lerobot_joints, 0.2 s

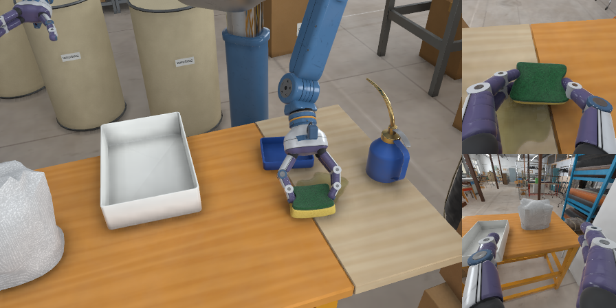R joints 151 44 121 117 -39 -98, 630 -234 1125, 84 51 -18, 53 -84 9, 126, tips 0 -75 146, 12 74 147, -12 74 147. L joints 123 42 101 14 40 59, 615 519 890, 66 42 -62, 54 -84 0, 68, tips 0 44 146, 12 -38 147, -12 -42 147. Torso joints 755. Camera 1258 711 1537, -67 -40 -63, -48 88 -5
{"right_j1.pos": 150.6, "right_j2.pos": 44.4, "right_j3.pos": 121.4, "right_j4.pos": 117.3, "right_j5.pos": -38.6, "right_j6.pos": -97.9, "right_grip.pos": 100, "right_thumb_x.pos": 0.0, "right_thumb_y.pos": -74.9, "right_thumb_z.pos": 145.6, "right_index_x.pos": 11.5, "right_index_y.pos": 73.7, "right_index_z.pos": 146.7, "right_middle_x.pos": -11.5, "right_middle_y.pos": 73.7, "right_middle_z.pos": 146.7, "left_j1.pos": 123.2, "left_j2.pos": 42.3, "left_j3.pos": 101.3, "left_j4.pos": 13.9, "left_j5.pos": 39.7, "left_j6.pos": 59.5, "left_grip.pos": 54, "left_thumb_x.pos": 0.0, "left_thumb_y.pos": 44.3, "left_thumb_z.pos": 146.0, "left_index_x.pos": 11.5, "left_index_y.pos": -38.3, "left_index_z.pos": 146.9, "left_middle_x.pos": -11.5, "left_middle_y.pos": -42.3, "left_middle_z.pos": 146.9, "t1.pos": 754.6}

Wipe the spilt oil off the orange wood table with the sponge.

{"right_j1.pos": 150.6, "right_j2.pos": 44.0, "right_j3.pos": 121.5, "right_j4.pos": 117.5, "right_j5.pos": -38.8, "right_j6.pos": -97.8, "right_grip.pos": 100, "right_thumb_x.pos": 0.0, "right_thumb_y.pos": -74.9, "right_thumb_z.pos": 145.6, "right_index_x.pos": 11.5, "right_index_y.pos": 73.6, "right_index_z.pos": 146.8, "right_middle_x.pos": -11.5, "right_middle_y.pos": 73.6, "right_middle_z.pos": 146.8, "left_j1.pos": 122.7, "left_j2.pos": 43.1, "left_j3.pos": 101.4, "left_j4.pos": 15.7, "left_j5.pos": 41.2, "left_j6.pos": 59.7, "left_grip.pos": 43, "left_thumb_x.pos": 0.0, "left_thumb_y.pos": 41.3, "left_thumb_z.pos": 146.0, "left_index_x.pos": 11.5, "left_index_y.pos": -36.3, "left_index_z.pos": 146.9, "left_middle_x.pos": -11.5, "left_middle_y.pos": -38.0, "left_middle_z.pos": 146.8, "t1.pos": 754.5}
